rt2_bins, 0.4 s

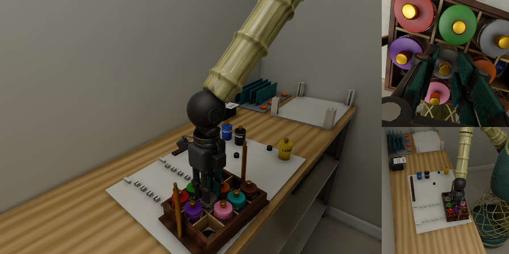R 543 169 966, 1 1 -100, 4 -100 -1, 28. Base. Camera 187 482 1390, 71 -54 -44, -63 -78 -6

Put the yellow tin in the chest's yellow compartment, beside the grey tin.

0 123 115 172 128 128 128 191 128 128 128
